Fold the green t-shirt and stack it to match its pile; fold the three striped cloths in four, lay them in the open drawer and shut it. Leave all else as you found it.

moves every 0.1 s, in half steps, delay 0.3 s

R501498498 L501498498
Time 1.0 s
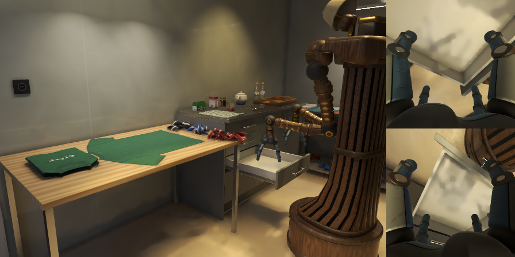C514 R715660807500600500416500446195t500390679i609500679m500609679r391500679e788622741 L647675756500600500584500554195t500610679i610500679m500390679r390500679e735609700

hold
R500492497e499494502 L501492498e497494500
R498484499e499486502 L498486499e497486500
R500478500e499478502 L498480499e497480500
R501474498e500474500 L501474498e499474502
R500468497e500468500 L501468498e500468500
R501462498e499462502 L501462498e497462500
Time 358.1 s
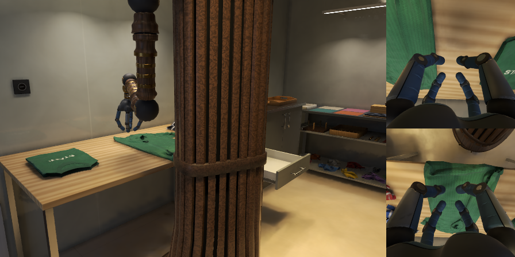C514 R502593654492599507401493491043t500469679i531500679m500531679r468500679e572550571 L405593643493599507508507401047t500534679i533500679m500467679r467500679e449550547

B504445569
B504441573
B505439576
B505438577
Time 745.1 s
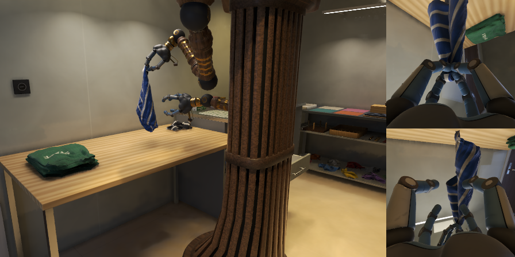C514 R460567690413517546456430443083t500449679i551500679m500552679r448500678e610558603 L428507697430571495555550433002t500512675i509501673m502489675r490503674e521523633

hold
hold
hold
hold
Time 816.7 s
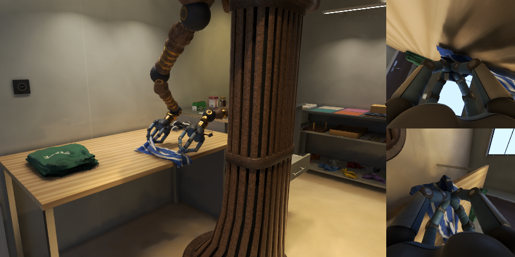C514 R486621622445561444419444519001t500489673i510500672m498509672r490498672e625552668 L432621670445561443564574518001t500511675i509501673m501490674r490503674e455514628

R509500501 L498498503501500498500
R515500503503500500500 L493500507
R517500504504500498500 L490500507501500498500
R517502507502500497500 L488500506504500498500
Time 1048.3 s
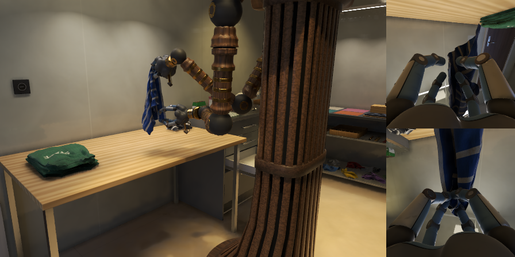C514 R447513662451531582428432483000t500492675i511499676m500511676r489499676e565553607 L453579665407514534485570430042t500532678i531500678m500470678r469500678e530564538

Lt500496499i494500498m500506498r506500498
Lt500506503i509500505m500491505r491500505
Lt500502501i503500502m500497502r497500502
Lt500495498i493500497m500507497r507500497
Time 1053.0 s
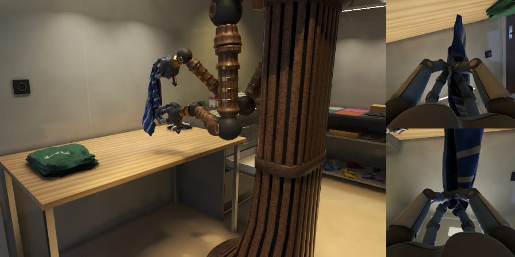C514 R448514663442534574430433475000t500492675i511499676m500511676r489499676e570555609 L447578655419524553462548421002t500512674i510501673m502490673r490503673e537565520

R507500505497490500500 L487492474479520502500
R507500505496490499500 L487494474480520503500
R508502503497490498500 L487492474479520505500
R511510505498490496500 L489486470476518503500
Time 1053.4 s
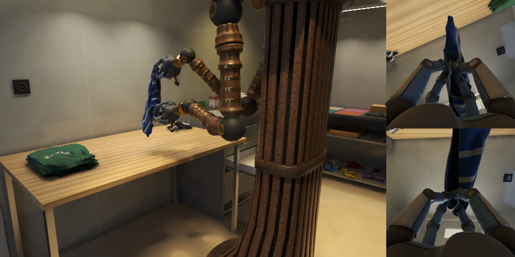C514 R449515664437535569431434470000t500492675i511499676m500511676r489499676e573557611 L444577649427531561449534421002t500512674i510501673m502490673r490503673e539564513

R513514509498490496500 L490482469473514500500
R514516512496488495500 L492478470473514500500
R514516512496488495500 L490478469474514499500
R514516512495488497500 L490478469474512499500
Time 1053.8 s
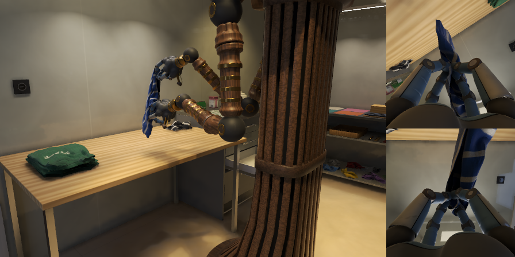C514 R450517664433538564432435467000t500492675i511499676m500511676r489499676e576558612 L441576644434539564439522424002t500512675i510501673m502490673r490503673e538563508

R512516511495488497500 L490478469473512500500
R513516509496488495500 L489478467473512500500
R513516509496490495500 L489478467471512499500
R512516511496490495500 L490478469471514499500
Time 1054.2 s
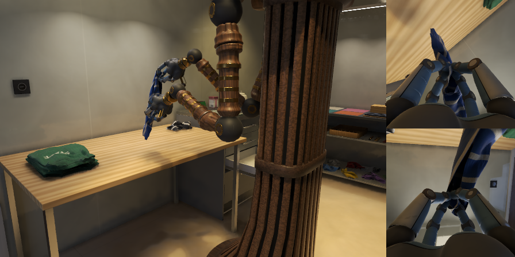C514 R452521667428543555433436463000t500492675i511499676m500511676r489499676e580559614 L439571636442554561430505429002t500512675i511501673m502491673r490503673e536564509

R512516511496488495500 L490476469474514499500
R515516510496488495500 L489478467474512499500
R513518509496488495500 L491478471473510500500
R516524512495492494500 L497480480478506504500r532497474
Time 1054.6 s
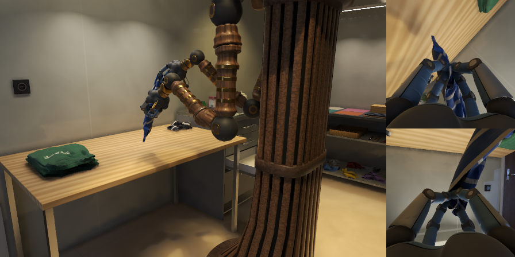C514 R454525669426547548434438459000t500492675i511499676m500511676r489499676e582560616 L437567628448566554423491437002t500512675i511502673m502491673r490503673e532564515

R518530516494496488500 L504482488484502506500
R518532516492496487500 L507484490487502505500
R520534514492496487500 L506484492485502507500
R520536514493496485500 L506484492485502507500
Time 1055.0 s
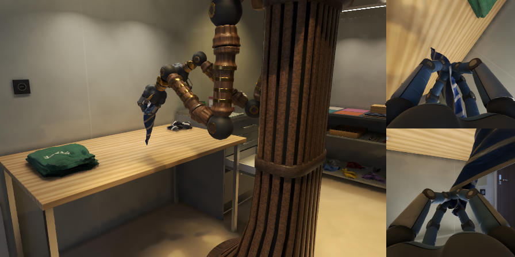C514 R457531671425553541433440456000t500492675i511499676m500511676r489499676e585561617 L435563623451574545419480445001t500512675i511502673m502491673r490503673e529565523

R517534514493496485500 L507482493487502508500
R518534516494496488500 L507484493487502508500
R518534516494496488500 L507484490488502506500
R518534516493496485500 L507484490488502506500
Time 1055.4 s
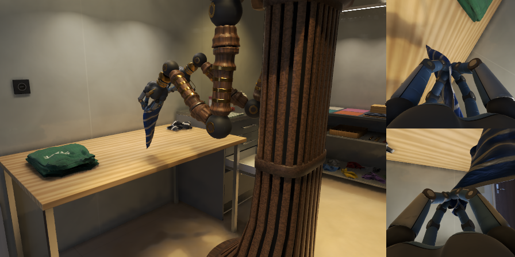C514 R460539675430562536429445457000t500492675i511499676m500511676r489499676e585561619 L436560620448576538419470449001t500512675i511502673m502491673r490503673e528565526

R518532516493496485500 L506484492485500507500t500478484
R517532514493496485500 L506484492485502507500
R517532514494498488500 L507484493488502506500
R511518508496498492500 L506490495492500504500
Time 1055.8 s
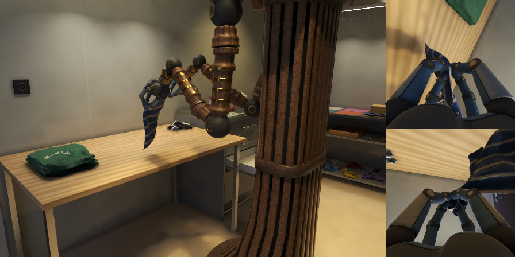C514 R464548678436571530425450457000t500492675i511499676m500511676r489500676e585560620 L437556618444577532420461453001t500512675i511502673m502491673r490502673e527565529

hold
hold
hold
hold
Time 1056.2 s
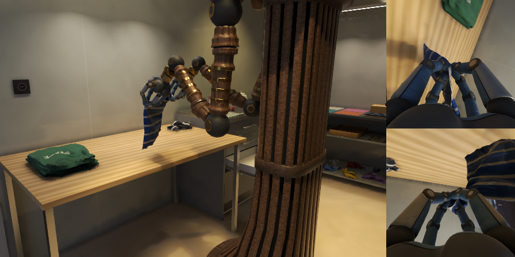C514 R467553680441576526422454458000t500492675i511499676m500511676r489500676e584560622 L438554617441577526422455457001t500512675i511502673m502491673r490502673e526565532

hold
hold
hold
hold
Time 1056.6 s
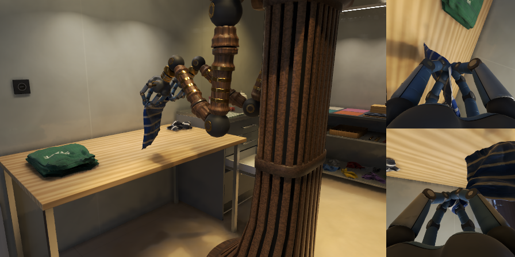C514 R467553680441576526422454458000t500492675i511499676m500511676r489500676e583560622 L438554617441577526422455457001t500512675i511502673m502491673r490502673e526565532

hold
hold
hold
hold
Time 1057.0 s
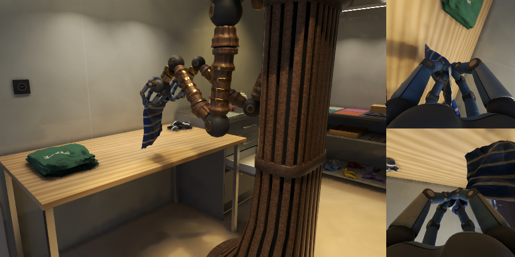C514 R467553680441576526422454458000t500492675i511499676m500511676r489500676e583560622 L438554617441577526422455457001t500512675i511502673m502491673r490502673e526565532

hold
hold
hold
hold
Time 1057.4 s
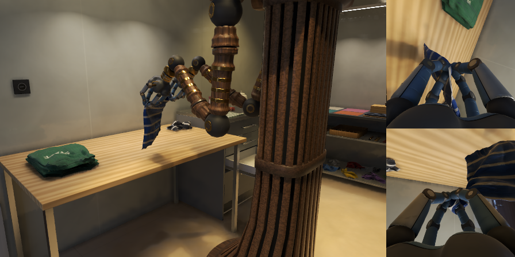C514 R467553680441576526422454458000t500492675i511499676m500511676r489500676e583560622 L438554617441577526422455457001t500512675i511502673m502491673r490502673e526565532

hold
hold
hold
hold
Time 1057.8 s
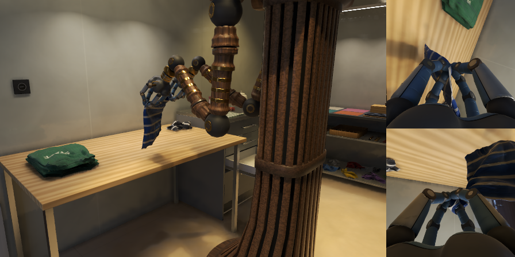C514 R467553680441576526422454458000t500492675i511499676m500511676r489500676e583560622 L438554617441577526422455457001t500512675i511502673m502491673r490502673e526565532

R499514502498500499500 L496514502498502499500
R492530504498500496500 L489530505498502496500
R488536506499500494500 L489536505499500494500
R488536506499500494500 L489536505499500494500
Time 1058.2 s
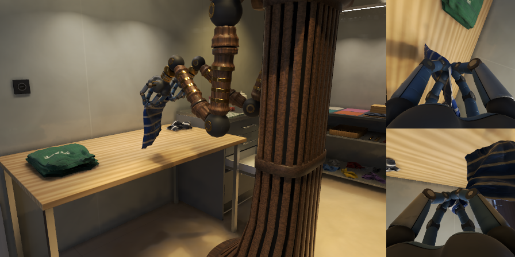C514 R467554680441577526422454458000t500492675i511499676m500511676r489500676e583560622 L437554617441577526422455457001t500512675i511502673m502491673r490502673e526565532

R489534505496500495500 L489536505496500495500
R489534505496500495500 L488532506496500495500
R480532511498500496500 L480532511498500496500
R468530514498500496500 L471532514499500494500
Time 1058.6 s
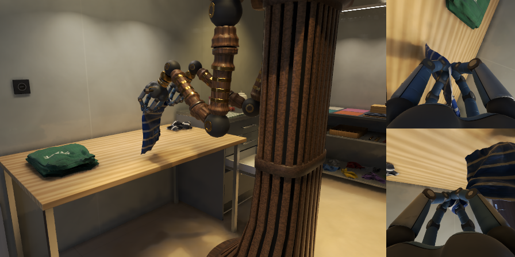C514 R464562682445579525420457458000t500492675i511499676m500511676r489500676e582559622 L434563618445580525420458458001t500512675i511502673m502491673r490502673e526565531

R464530516499500494500 L464530516497500493500
R464532516499500494500e460484504 L461530517496502495500
R464530516498500496500 L464530516498502496500
R465528515496500495500 L467530516499500494500
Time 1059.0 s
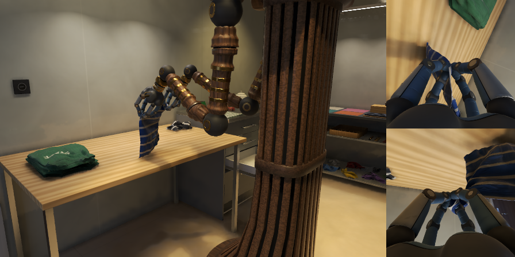C514 R458570684448582523418459460000t500492675i511499676m500511676r489500676e578558624 L429571621448582523418460459001t500512675i511502673m502491673r490502673e525564535

R468528517499500494500 L467530516498500496500
R466528517498500496500 L466530517498500496500
R466530517498500496500 L465530515499500494500
R464530516499500494500 L464528516498500496500
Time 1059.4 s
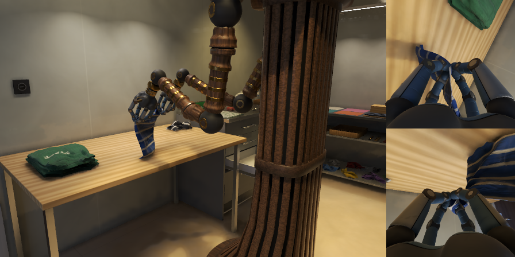C514 R449577688452585521416462460000t500492675i511499676m500511676r489500676e570554625 L420578625452585522416463460001t500512675i511502673m502491673r490502673e521563542

R464530516499500494500 L464530516498500496500
R466530517498500496500 L467530516498500496500
R470532515498500496500 L468532514498500496500
R471534514 L471536514498500496500
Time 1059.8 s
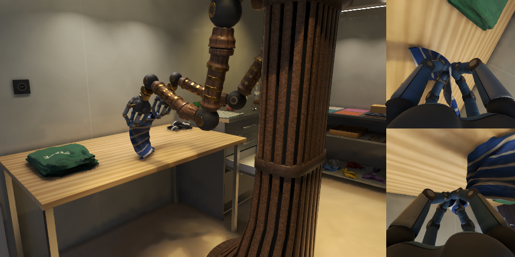C514 R442584692455587520415465461000t500492675i511499676m500511676r489500676e562550628 L413585628455587520415465460001t500512675i511502673m502491673r490502673e517561548

R471536514498500499500 L471536514500500497500
R471536514500500497500 L471536514500500497500
R471536514500500497500 L471536516500500497500
R471536514500500497500 L471536514
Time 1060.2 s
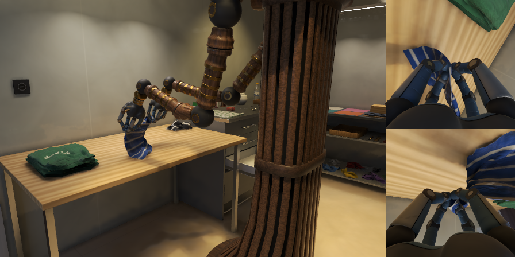C514 R434592695458589519414467461000t500492675i511499676m500511676r489500676e554545632 L405593632458589519414468461001t500512675i511502673m502491672r490502673e512559555

R471536516498500499500 L471536514498500499500e478484534
R471536514498500499500 L471536514498500496500
R471536514500500497500 L472534515
R475532514500500497500 L473532510498500499500
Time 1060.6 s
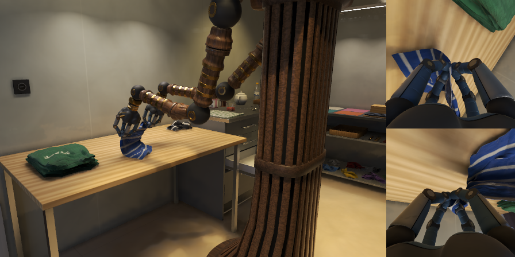C514 R426601698460590518413469461000t500492675i511499676m500511676r489500676e547538636 L397602635460590518413470461001t500512675i511502673m502491672r490502673e507557560

R487518508 L485520507
hold
hold
hold
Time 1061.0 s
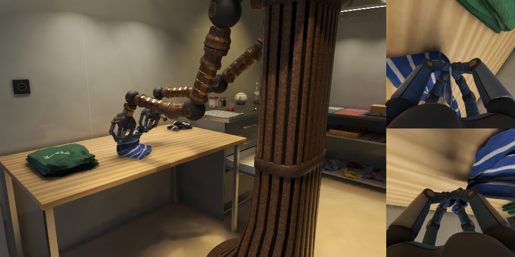C514 R419611702463591517412471462000t500492675i511499676m500511676r489500676e538528642 L390611639463591517412471462001t500512675i511502673m502491672r490502673e502553566

hold
hold
hold
L500498500
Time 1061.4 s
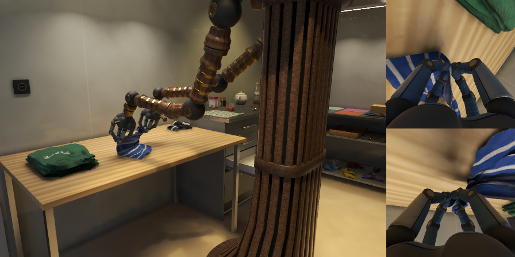C514 R419611702462591517412471462000t500492675i511499676m500511676r489500676e537527642 L390611639462591517412471461001t500512675i511502673m502491672r490502673e502553566

L502498501
hold
hold
hold
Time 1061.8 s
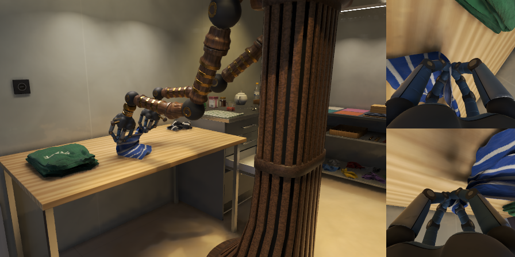C514 R419611702462591517412471462000t500492675i511499676m500511676r489500676e537527642 L389612639462591517412471461001t500512675i511502673m502491672r490502673e502553566

hold
R506498499 L504498498
R508498499 L507498497 B502501500
R511496498 L511498498 B503502500
R513496499 L513498499 B504503500
R517498497 L514498498 B506504500
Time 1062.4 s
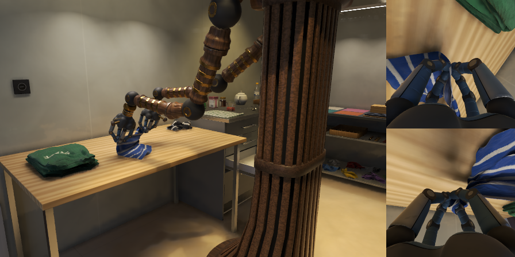C514 R419611702462591517412471462000t500492675i511499676m500511676r489500676e537527642 L390612639462591517412471461001t500512675i511502673m502491672r490502673e502553566

R520498497 L518496496 B507505500
R521500495 L521498498 B508506500
R522498496 L524498497 B509506500
R527498497 L525498496 B510507500
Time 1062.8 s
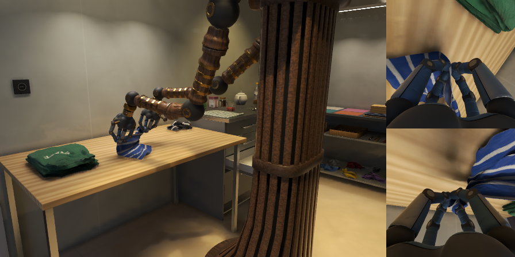C514 R419610702462591517412471462000t500492675i511499676m500511676r489500676e537530641 L390612639462591517412471461001t500512675i511502673m502491672r490502673e501554565

R530498496 L528498495 B510508500
R531498495 L530498496 B511508500
R529498494 L532500493 B511508500
R531500495 L532496496 B512509500
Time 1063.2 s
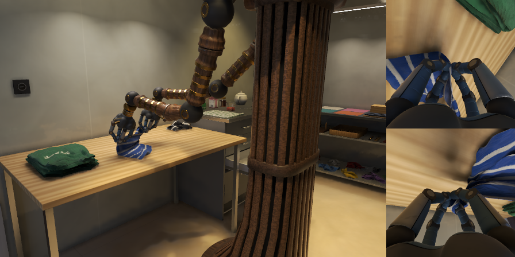C514 R419611702462591517412471462000t500492675i511499676m500511676r489500676e537535640 L390612639462591517413471461001t500512675i511502673m502491672r490502673e499556563

R535498495 L532498496 B513509499
R535498495 L532498496 B513509499
R532500496 L533500494 B513509500
R533498494 L535498493 B513509500
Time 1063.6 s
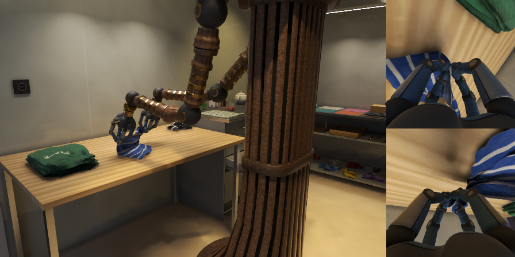C514 R419611702462591517412471462000t500492675i511499676m500511676r489500676e537541638 L390611639462591517413471461001t500512675i511502673m502491672r490502673e497558560

R533498494 L533498494 B513509500
R533500494 L533500494 B513509500
R532498496 L532498496 B513509500
R532498496 L532498496 B512509500
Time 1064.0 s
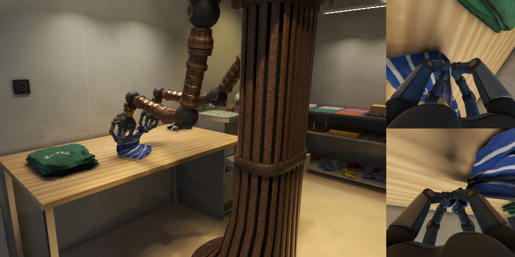C514 R419610702462591517412471462000t500492675i511499676m500511676r489500676e537546637 L390611639462591517412471462001t500512675i511502673m502491672r490502673e494560557

R530498496 L530498496 B511508500
R528500495 L526498494 B510508500
R525498496e509506491 L526498494 B510507500
R525498496 L525498496 B509506500
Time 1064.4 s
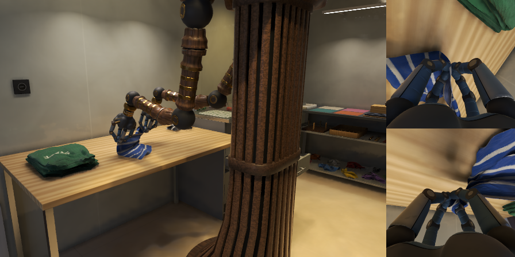C514 R419610702462591517412471462000t500492675i511499676m500511676r489500676e536550636 L390612639462591517412471462001t500512675i511502673m502491672r490502673e490561554

R521498495 L521500498 B508506500
R518500498 L518498498 B507505500
R517500497 L515496496 B506504500
R514498498 L512498496 B505503500
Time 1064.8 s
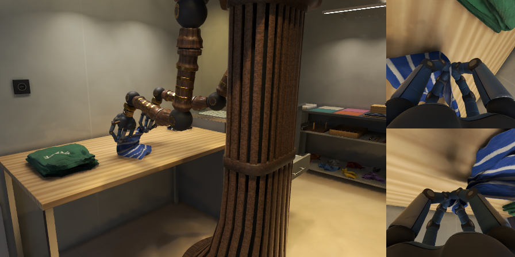C514 R419610702462591517412471462000t500492675i511499676m500511676r489500676e535552635 L390612639462591517412471462001t500512675i511502673m502491672r490502673e487562551

R510496497 L511498498 B504503499
R507498497 L508498499
hold
hold
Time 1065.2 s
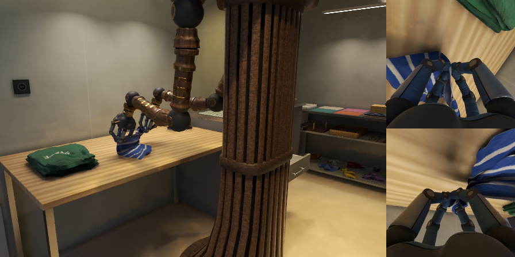C514 R419611702462591517412471462000t500492675i511499676m500511676r489500676e534554634 L390612639462591517412471462001t500512675i511502673m502491672r490502673e485563549

hold
hold
hold
R500508503496500495500
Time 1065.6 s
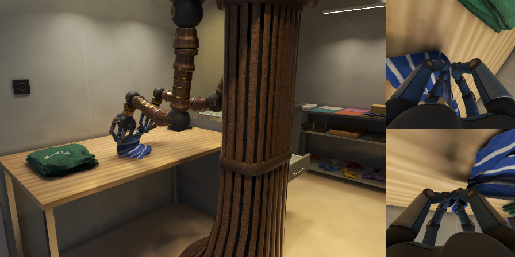C514 R420611702462591517412471462000t500492675i511499676m500511676r489500676e534554634 L390611639462591517412471462001t500512675i511502673m502491672r490502673e484563549

R498514506492500487500
R497516508492500484500
R500516507492498484500
R501518508490498486500
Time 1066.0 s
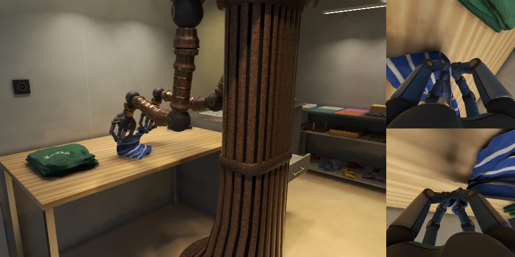C514 R419612703465592515411473463000t500492675i511499676m500511676r489500676e533553635 L390611639462591517412471462001t500512675i511502673m502491672r490502673e484563549

R500516507490500486500
R498516506492500484500
R498514506492500487500
R502506504494500491500
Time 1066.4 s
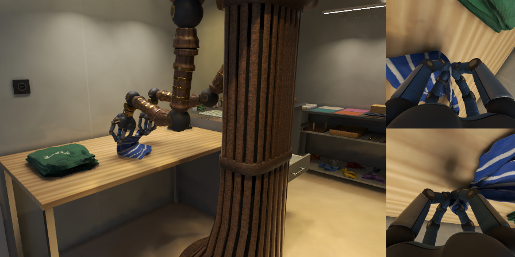C514 R419617704476597508409480464000t500492675i511499676m500511676r489500676e524548640 L390612639462591517412471462001t500512675i511502673m502491672r490502673e484563549

hold
hold
hold
Rr537500469
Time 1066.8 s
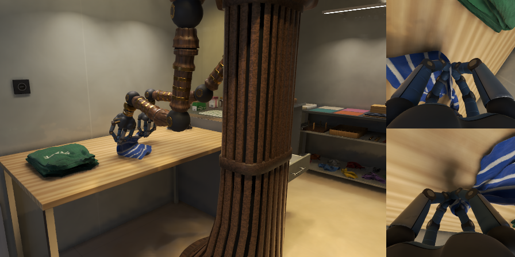C514 R419619705484599503408486464000t500492675i511500676m500511676r489500676e517542645 L390612639462591517412471462001t500512675i511502673m502491672r490502673e484563549

Rt500516489i472500480m500472479r528500479
Rt500501498i492500495m500491494r508500494
Rt500490504i507501503m500507502r493500502
Rt500488504i509501503m500509503r491501503
Ri509501503m500509502r492502502
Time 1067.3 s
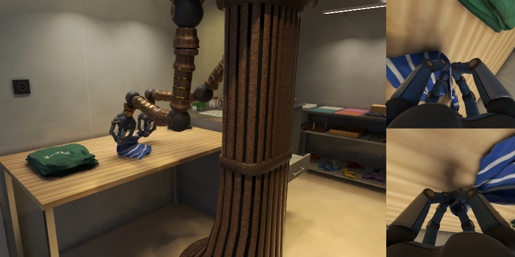C514 R419619705484599503408487464000t500492675i511499676m500511676r489499676e517542645 L390612639462591517412471462001t500512675i511502673m502491672r490502673e484563549

Rt500496501i505500501
Ri501500500m500501500r499500500
Rt500498500i502500500m500502500r498500500
Rt500495500i504500500m500504500r496500500
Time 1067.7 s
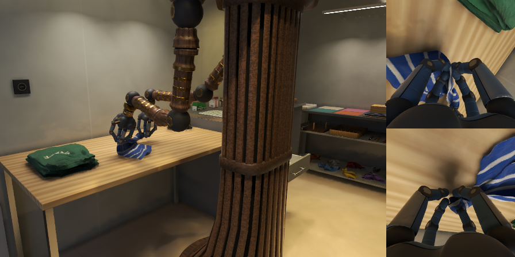C514 R419619705484599503408487464018t500481679i519500679m500519679r481500679e517542645 L390611639462591517412471462001t500512675i511502673m502491672r490502673e484563549

hold
hold
Rt500498500i503500500m500502500r497500500
Rt500495500i506500500m500505500r495500500
